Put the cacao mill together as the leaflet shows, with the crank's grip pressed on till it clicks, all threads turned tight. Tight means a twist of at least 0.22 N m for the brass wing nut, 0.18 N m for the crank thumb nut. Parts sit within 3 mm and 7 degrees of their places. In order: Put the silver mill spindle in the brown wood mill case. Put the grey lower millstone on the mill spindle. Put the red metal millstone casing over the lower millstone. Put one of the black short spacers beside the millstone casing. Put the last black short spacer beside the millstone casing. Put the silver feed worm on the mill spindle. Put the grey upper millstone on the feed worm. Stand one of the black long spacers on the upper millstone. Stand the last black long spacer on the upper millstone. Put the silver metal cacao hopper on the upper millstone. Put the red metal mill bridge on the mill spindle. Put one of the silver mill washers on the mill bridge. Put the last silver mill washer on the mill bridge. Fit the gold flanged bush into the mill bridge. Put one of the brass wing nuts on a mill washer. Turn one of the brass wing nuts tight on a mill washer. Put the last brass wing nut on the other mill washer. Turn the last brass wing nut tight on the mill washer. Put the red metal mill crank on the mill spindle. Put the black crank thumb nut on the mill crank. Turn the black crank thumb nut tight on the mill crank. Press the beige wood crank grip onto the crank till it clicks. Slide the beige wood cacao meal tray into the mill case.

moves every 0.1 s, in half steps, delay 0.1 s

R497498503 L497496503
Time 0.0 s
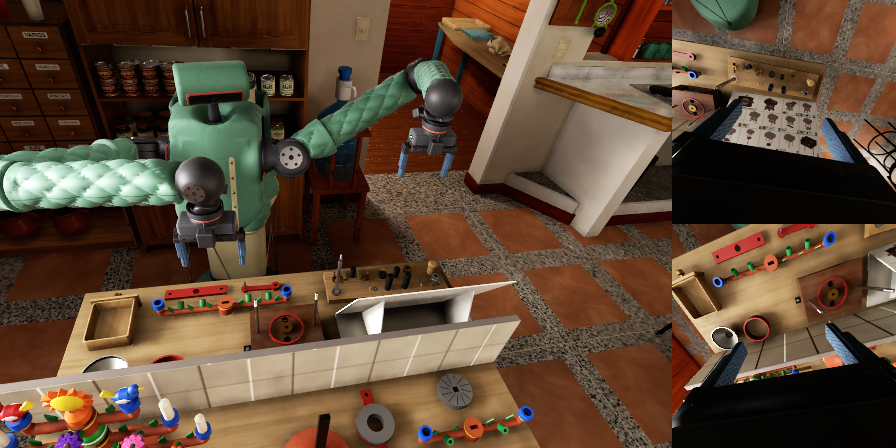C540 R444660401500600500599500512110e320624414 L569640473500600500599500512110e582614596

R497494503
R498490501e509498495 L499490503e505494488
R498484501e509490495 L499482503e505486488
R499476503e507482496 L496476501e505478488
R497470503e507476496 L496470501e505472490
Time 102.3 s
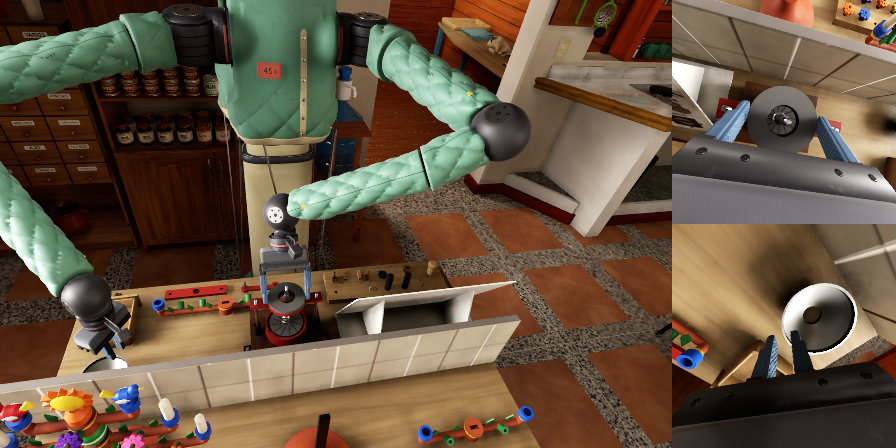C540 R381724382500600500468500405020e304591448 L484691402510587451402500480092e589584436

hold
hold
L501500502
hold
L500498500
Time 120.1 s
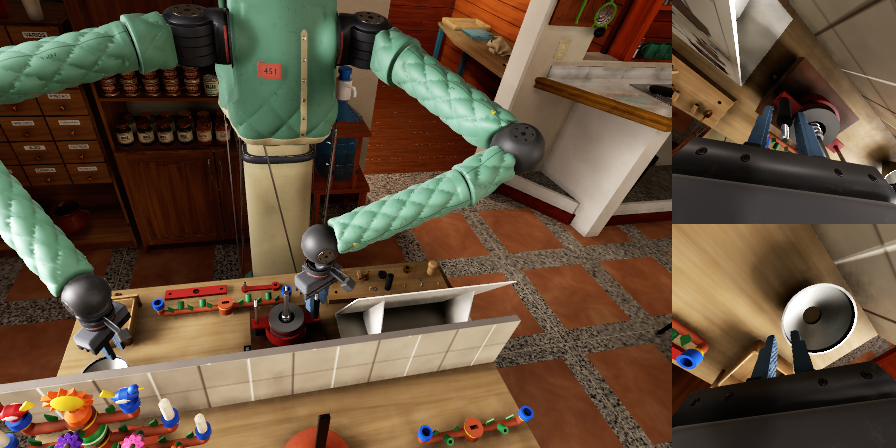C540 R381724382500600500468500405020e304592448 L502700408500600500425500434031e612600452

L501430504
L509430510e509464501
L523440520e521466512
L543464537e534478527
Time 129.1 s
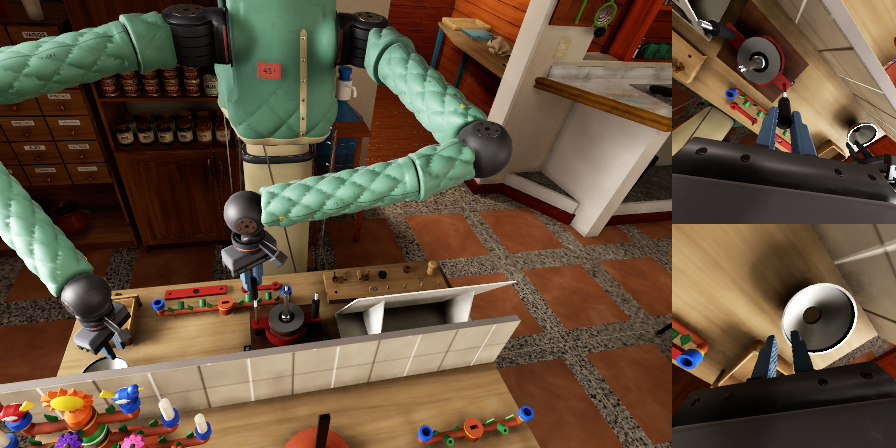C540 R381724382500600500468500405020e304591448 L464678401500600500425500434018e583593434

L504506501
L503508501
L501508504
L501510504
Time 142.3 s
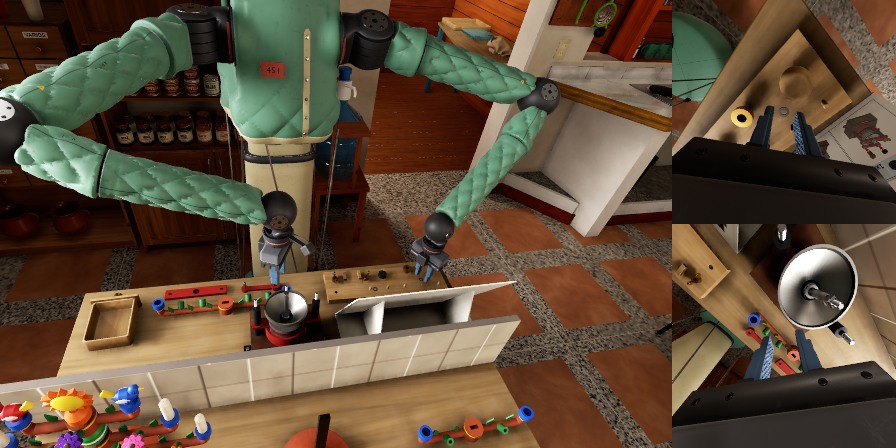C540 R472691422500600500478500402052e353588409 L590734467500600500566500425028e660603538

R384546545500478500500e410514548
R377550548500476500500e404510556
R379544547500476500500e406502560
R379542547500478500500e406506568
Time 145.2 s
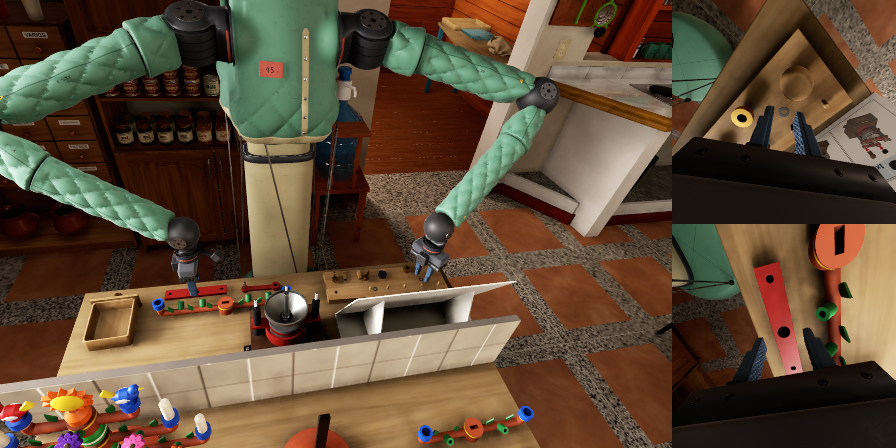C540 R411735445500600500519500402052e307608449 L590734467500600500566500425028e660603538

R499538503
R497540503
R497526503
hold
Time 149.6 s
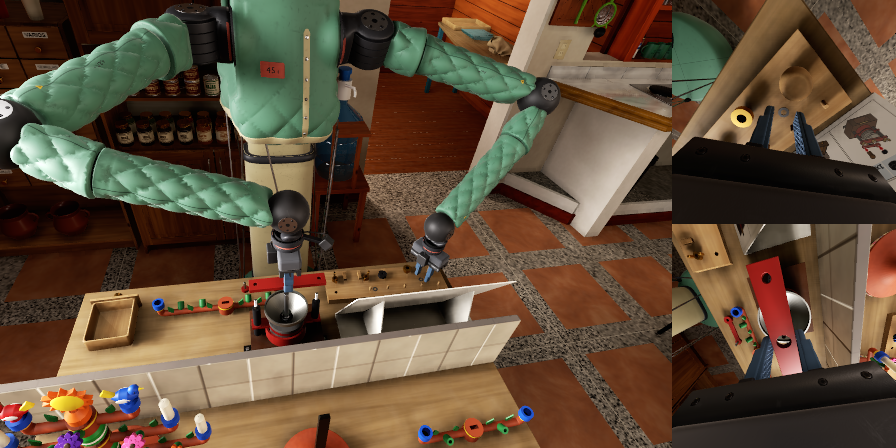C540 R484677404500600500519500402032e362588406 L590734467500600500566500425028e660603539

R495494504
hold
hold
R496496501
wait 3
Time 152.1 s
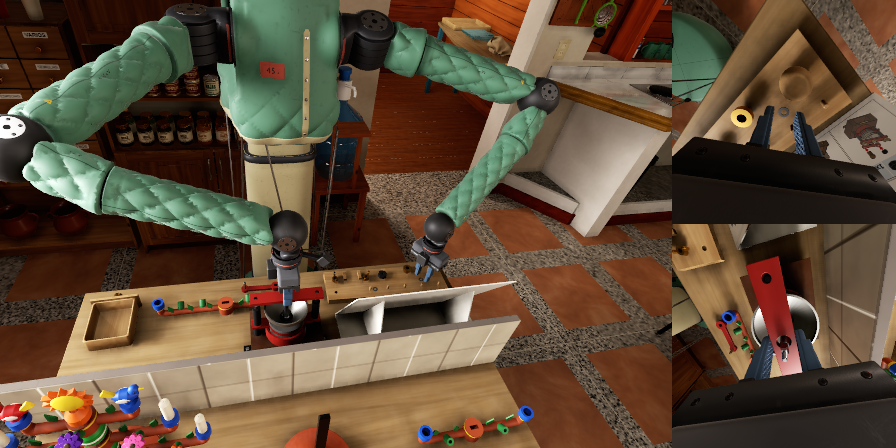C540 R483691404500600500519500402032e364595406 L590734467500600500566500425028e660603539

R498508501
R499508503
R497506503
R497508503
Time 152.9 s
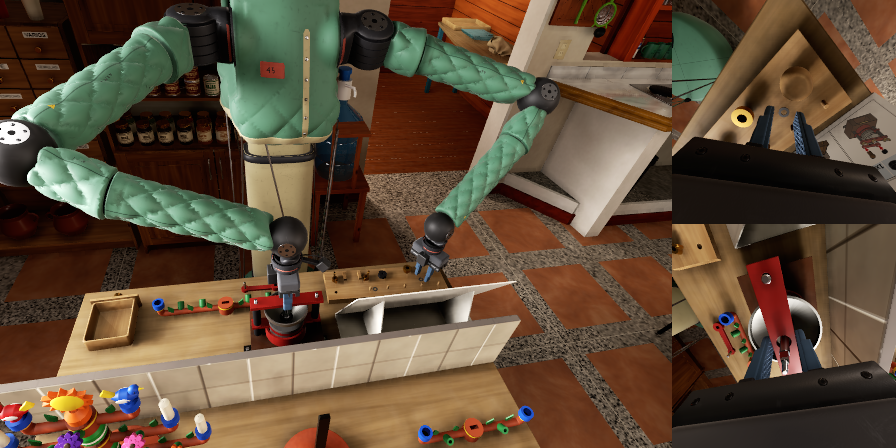C540 R483694404500600500519500402032e364597406 L590734467500600500566500425028e660603538

hold
hold
hold
hold
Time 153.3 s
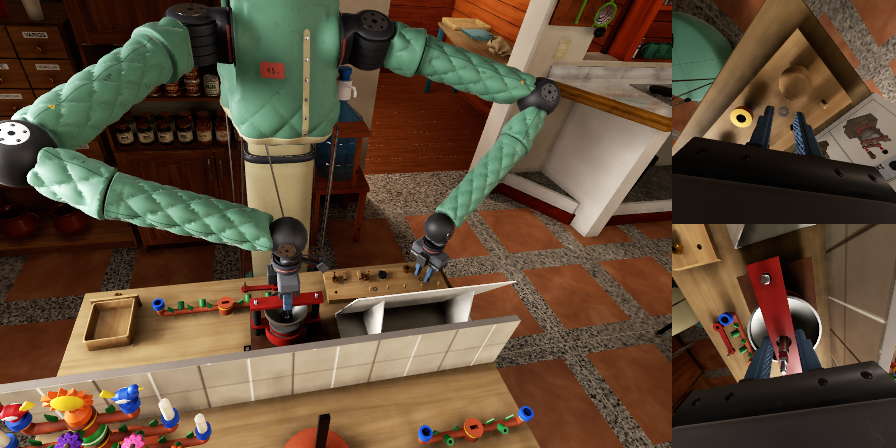C540 R484694404500600500519500402032e364597406 L590734467500600500566500425028e660603539

hold
R495498504
hold
R496500501500498500500
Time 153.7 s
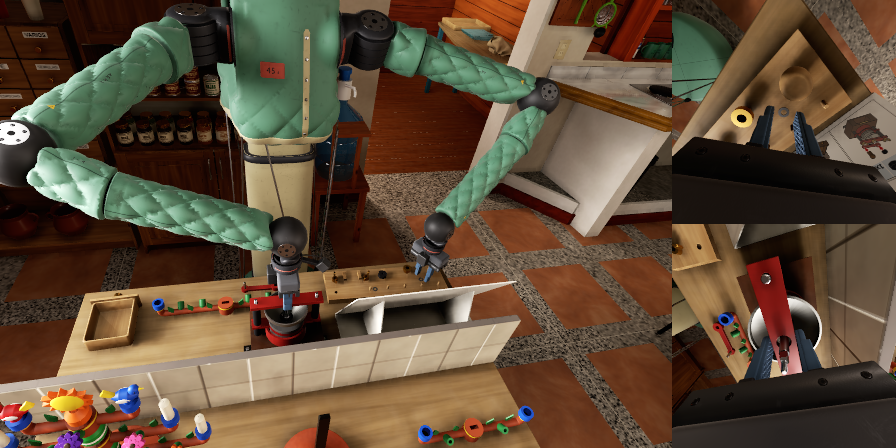C540 R483695404500600500519500402032e364598406 L590734467500600500566500425028e660603539

hold
R501496502
hold
R501494504500502500500
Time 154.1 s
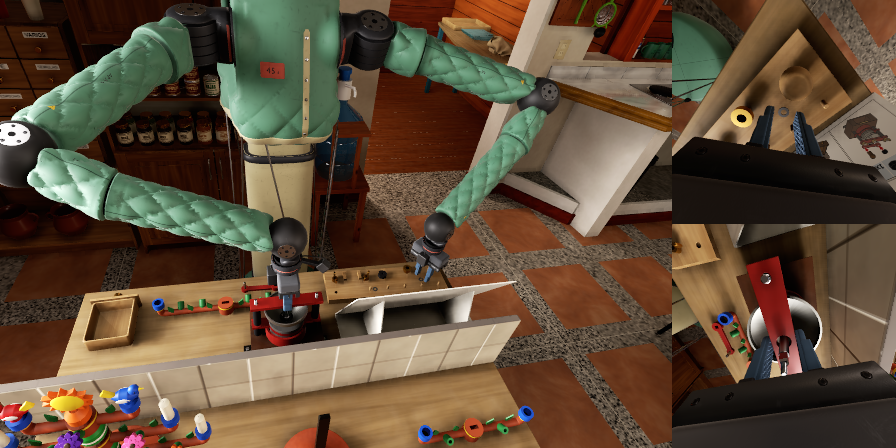C540 R483695404500600500520500402032e364598406 L590734467500600500566500425028e660603539

hold
R500494506
R498496507
R497496505499498498500
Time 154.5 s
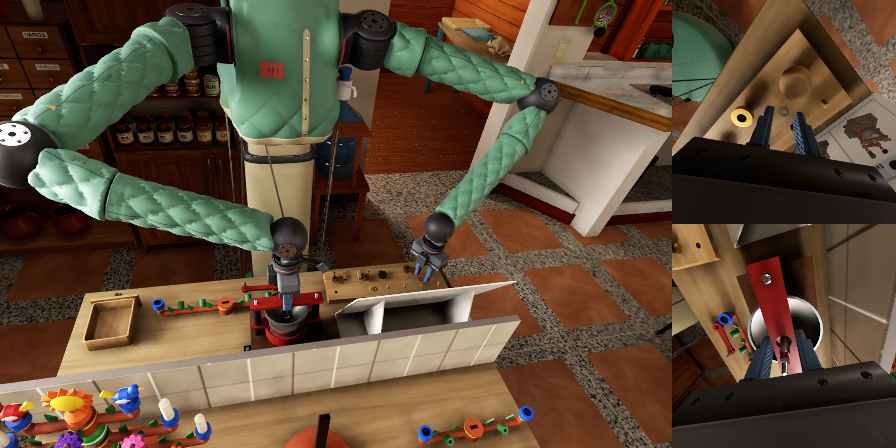C540 R483695404500600500520500402032e364598406 L590734467500600500566500425028e660603539

R496496506
R495496504
R494494502502500499500
R497496503
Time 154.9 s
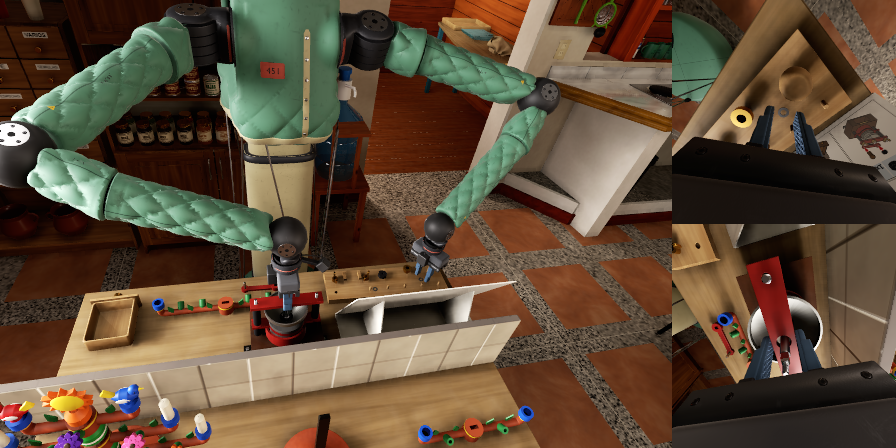C540 R483695404500600500520500402032e364598406 L590734467500600500566500425028e660603539

hold
hold
hold
R499498503
R499500503
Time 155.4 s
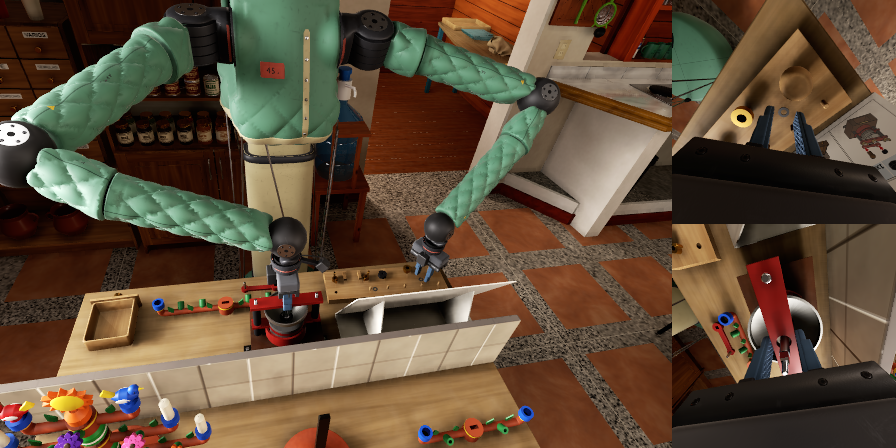C540 R483695404500600500520500402032e364598406 L590734467500600500566500425028e660603539

R497502503
R497504503
R499506503
R499504503
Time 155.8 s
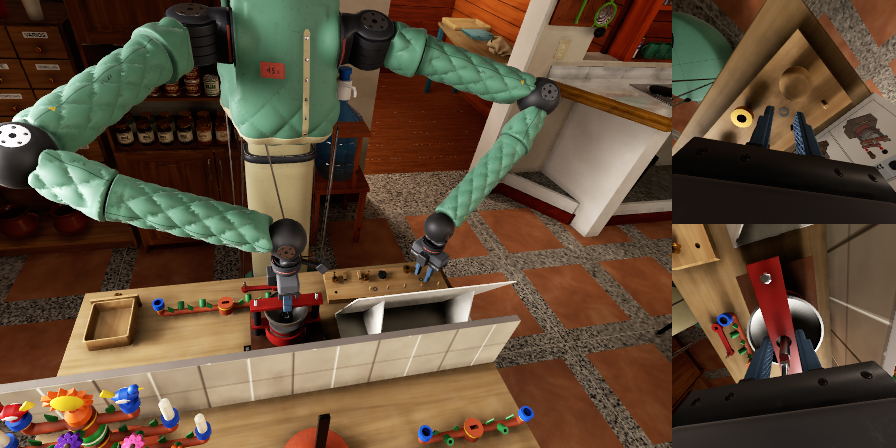C540 R483697404500600500520500402032e364599406 L590734467500600500566500425028e660603539

hold
hold
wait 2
L496500501
L496506499
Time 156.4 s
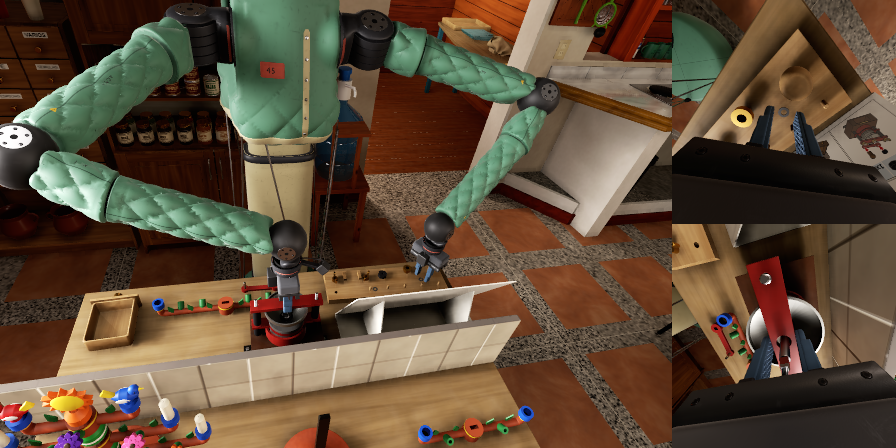C540 R483697404500600500520500402032e364599406 L590735467500600500566500425028e660603538

L496508499
L498508501
L499508503
L499508503
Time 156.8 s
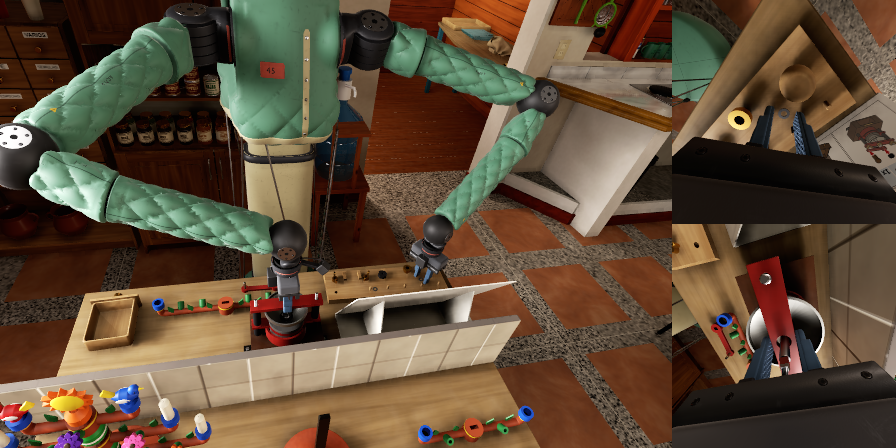C540 R483697404500600500520500402032e364599406 L590737467500600500566500425028e660604537

hold
L498496501
R499496503
hold
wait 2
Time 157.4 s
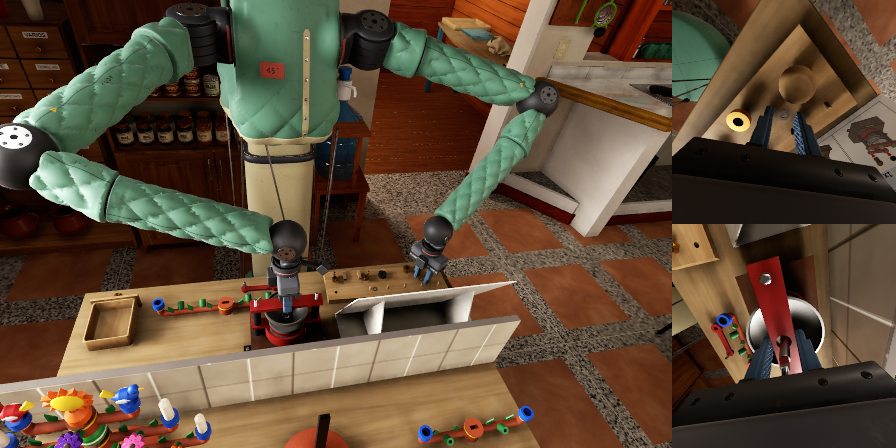C540 R483697404500600500520500402032e364599406 L590737466500600500566500425028e660604537

hold
L497498503500500500483
hold
hold
hold
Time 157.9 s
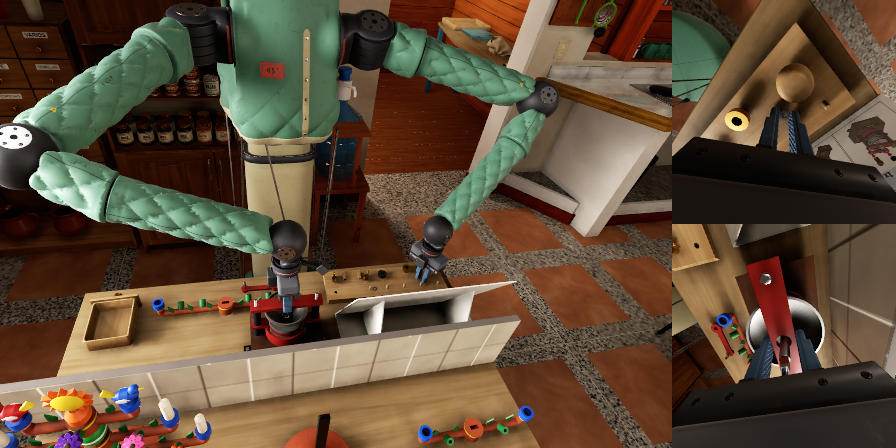C540 R483697404500600500520500402032e364599406 L589737467500600500566500425014e660604537

L498498501500500500494
hold
hold
L499498503500500500504
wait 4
R499498503500500500511
hold
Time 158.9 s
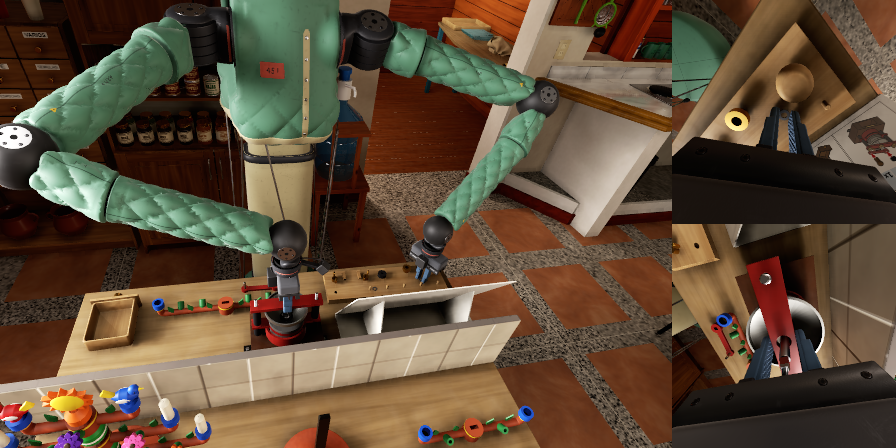C540 R483697404500600500520500402032e364599406 L589737467500600500566500425014e660604537

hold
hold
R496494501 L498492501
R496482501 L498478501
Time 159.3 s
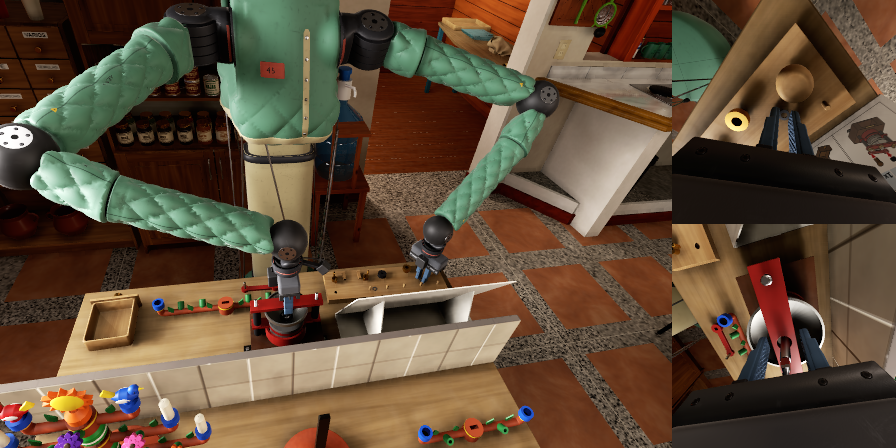C540 R484697404500600500520500402043e364599406 L590737467500600500566500425014e660604537

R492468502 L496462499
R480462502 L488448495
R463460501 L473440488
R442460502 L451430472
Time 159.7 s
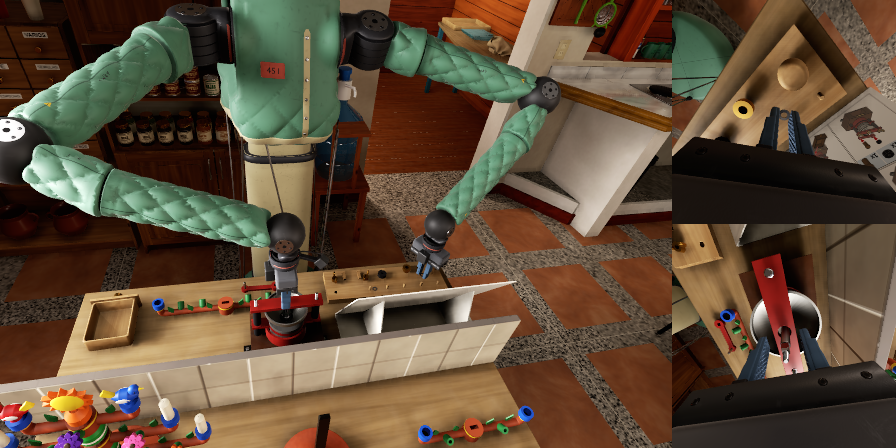C540 R480690404500600500520500402043e359595407 L587728465500600500566500425014e661601539

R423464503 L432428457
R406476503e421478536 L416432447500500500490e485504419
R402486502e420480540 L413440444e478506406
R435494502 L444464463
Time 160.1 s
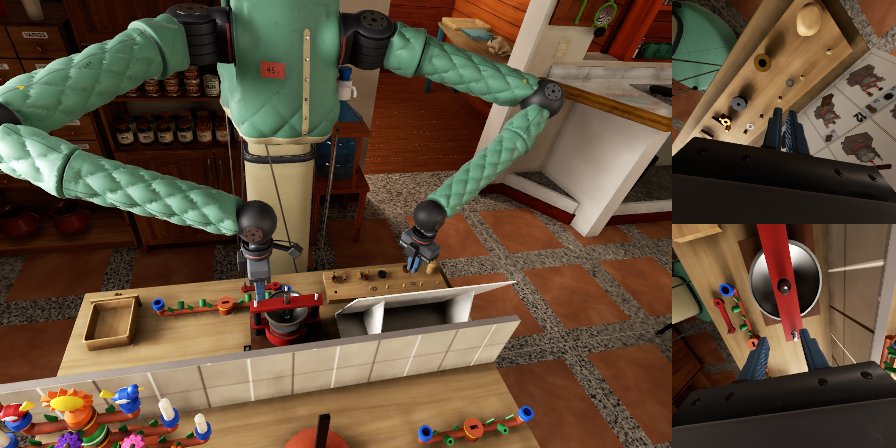C540 R462685404500600500520500402043e342590415 L572714455500600500566500425000e658601526

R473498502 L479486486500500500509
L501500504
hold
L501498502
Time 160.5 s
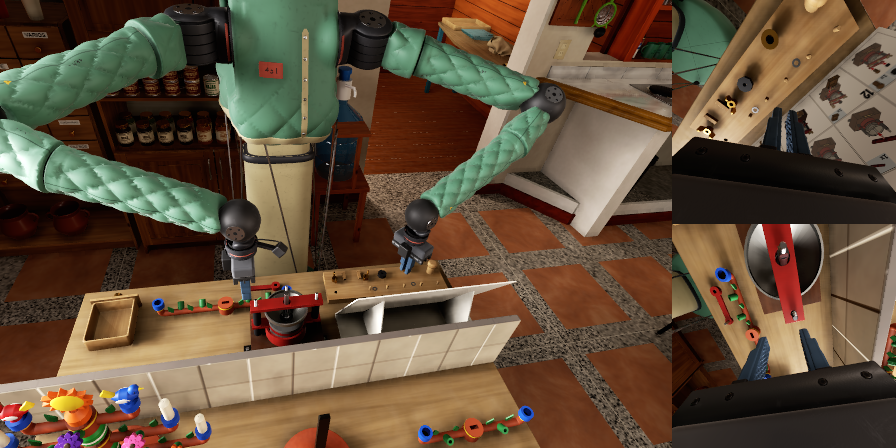C540 R459685404500600500520500402043e340590416 L569713453500600500566500425008e658602524

R494500502 L506504504500510500500
R485506500 L514516512500522500500
R463510501 L525526519500532500500
R436510504 L531534524500538500520
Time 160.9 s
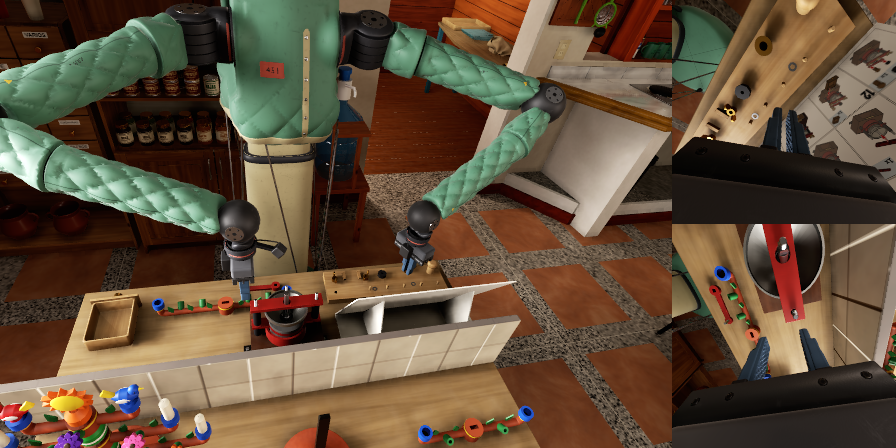C540 R457686404500600500520500402043e337590418 L572716455499600500556501417008e658602526

R413510505 L535540524499542498500
R399510505e429492552 L536546526497542499500
R384510504 L531550524500536500500
R373510503 L522548516500526500500e496508489
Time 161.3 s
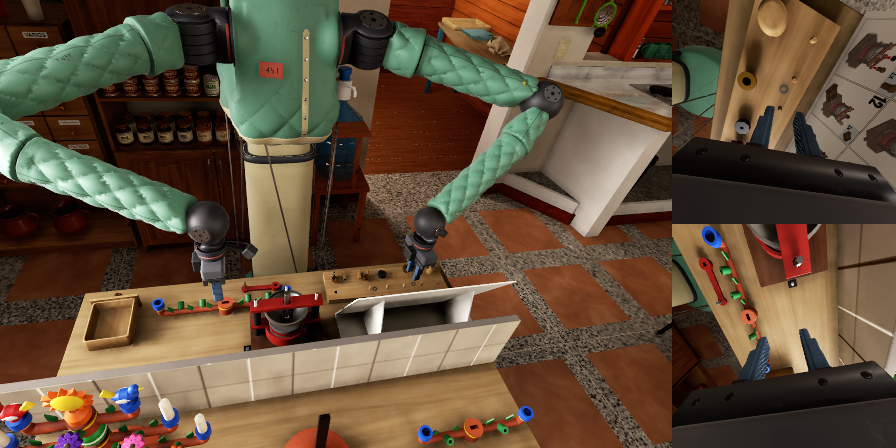C540 R437689405500600500520500402043e321589430 L580726459500600500530500405028e659602530

R367512505 L512540511500518500500
R367512505 L511528507500514500500
R388510504 L504520507500508500500
R419506503 L503514503
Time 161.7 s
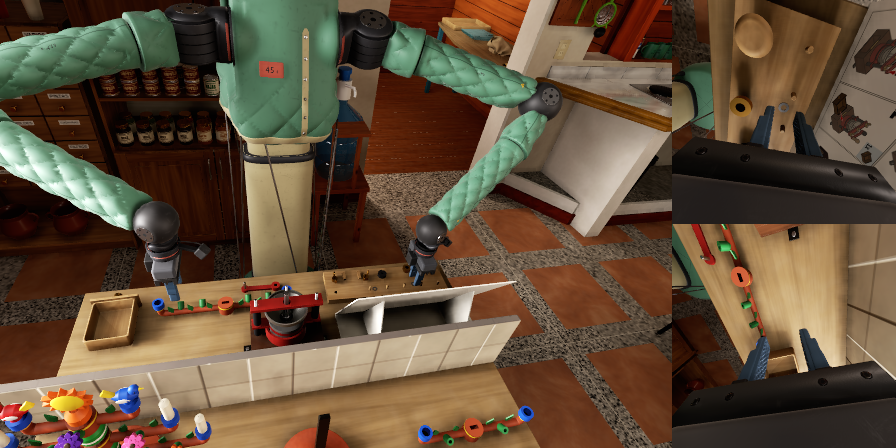C540 R411691405500600500520500402043e303588449 L582733461500600500520500402028e659604529

R446504503 L500508500
R461504502e485496519
R475502502e492494509
R490498501e504496494
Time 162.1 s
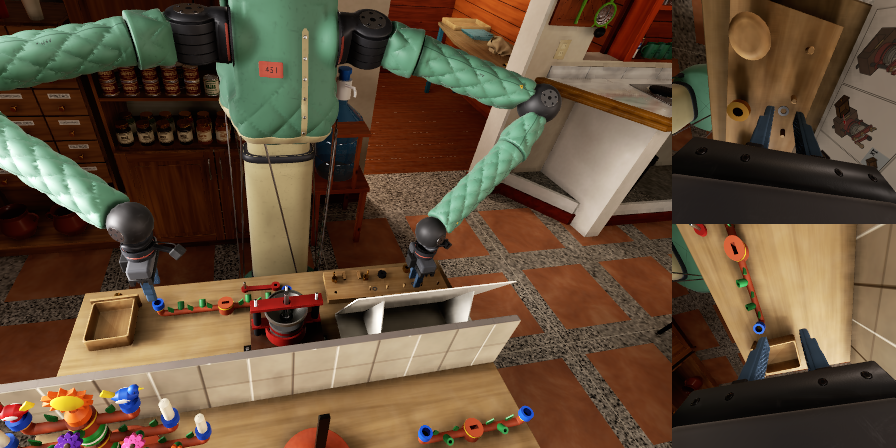C540 R402693405500600500520500402043e297587456 L582734461500600500520500402028e658604529

hold
hold
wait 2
R501498504 L501498504
R505498503
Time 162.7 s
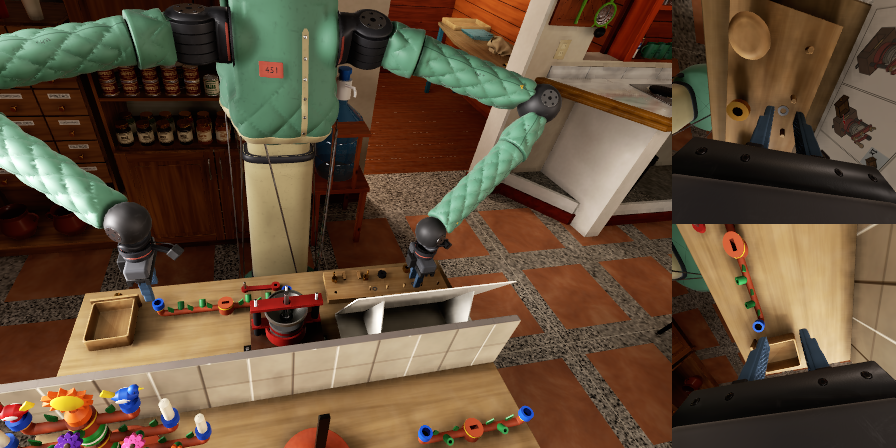C540 R401693406500600500520500402043e297586456 L582734461500600500520500402028e658604529

L501498504
hold
L501498502
hold
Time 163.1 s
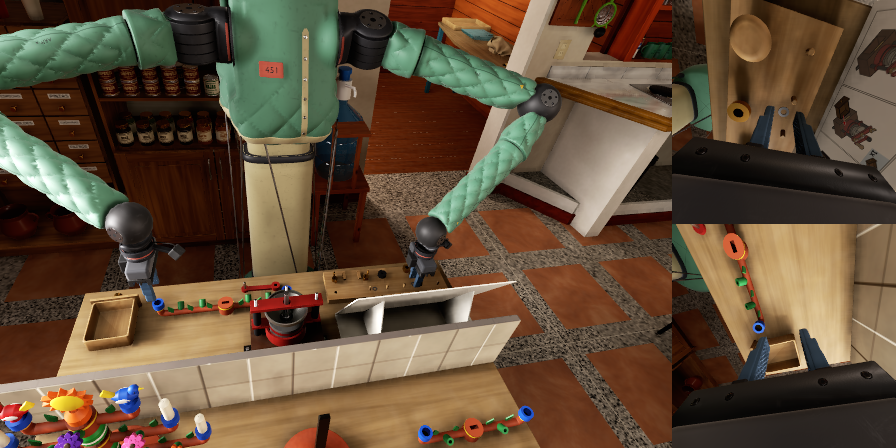C540 R402693406500600500520500402043e298586456 L583734461500600500520500402028e658604529

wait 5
L499502503
L497508503499500498500
L499510503
L499510503
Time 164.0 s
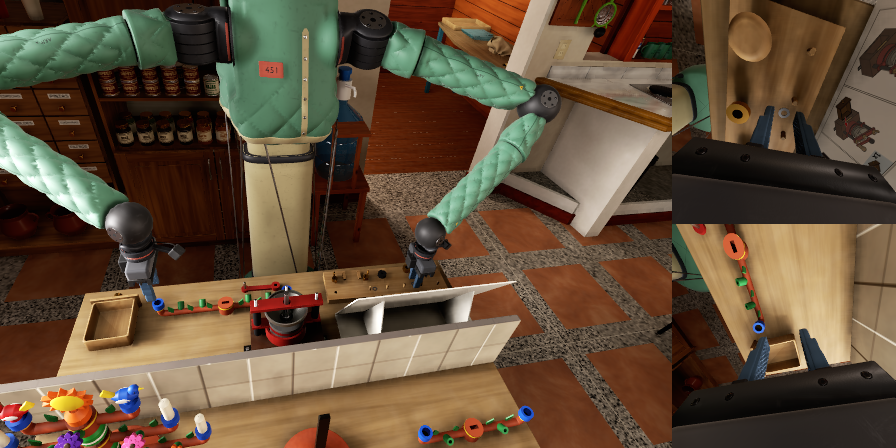C540 R402693406500600500520500402043e298586456 L582736461500600500520500402028e658605528

L499508503
L499508503
L501504502
L501498502
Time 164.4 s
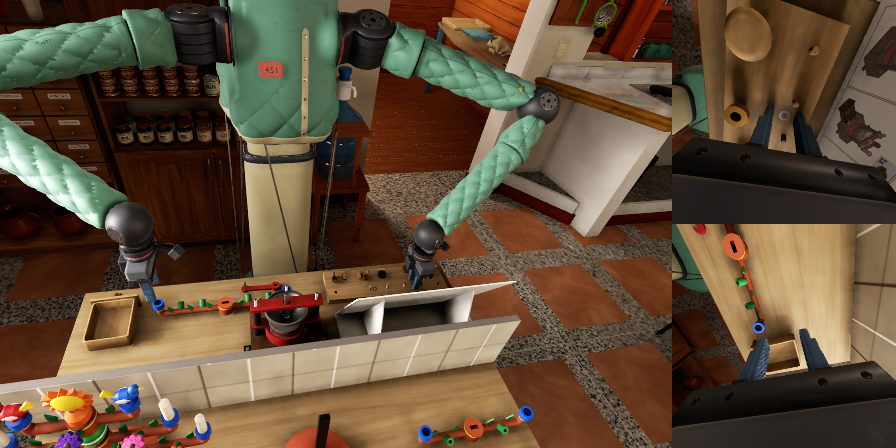C540 R402693406500600500520500402043e298586456 L582737461500600500520500402028e658606528

hold
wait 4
L501498502500500500484
hold
hold
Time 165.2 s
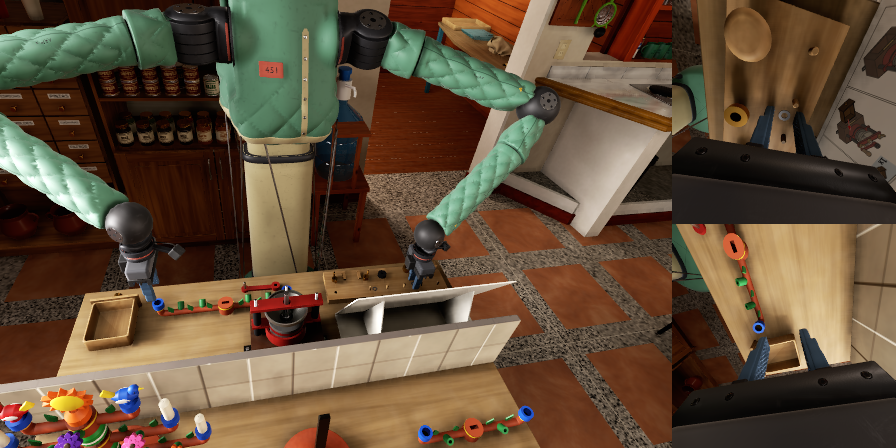C540 R402693406500600500520500402043e298586456 L582737461500600500520500402027e658606528

hold
L499498503500500500494
hold
hold
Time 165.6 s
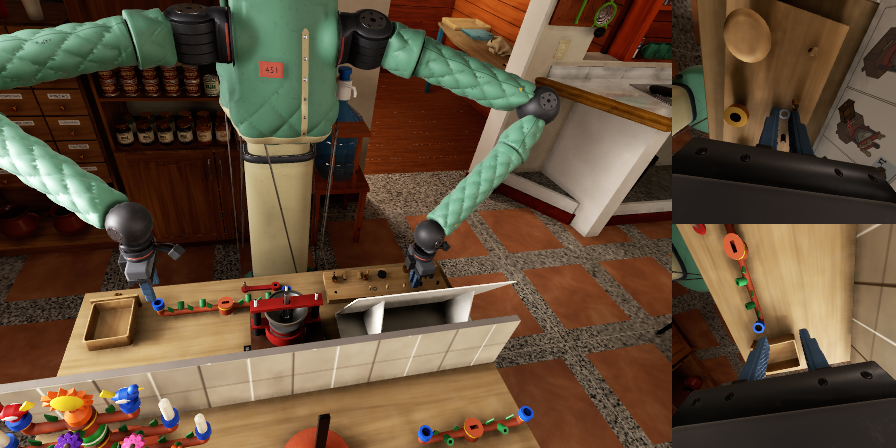C540 R402693406500600500520500402043e298586456 L582737461500600500520500402014e658606528

L501498502498500501504
hold
hold
hold
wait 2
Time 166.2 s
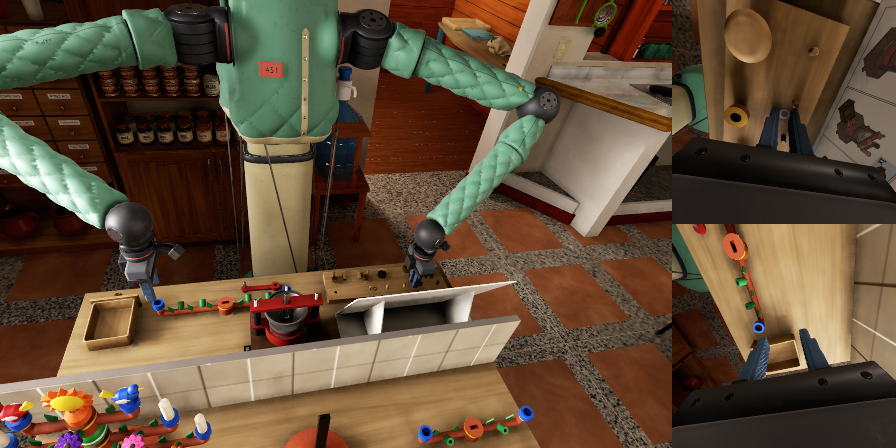C540 R402693406500600500520500402043e298586456 L582737461500600500520500402014e658606528

hold
hold
hold
L498500501
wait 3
L501482502
L498462501
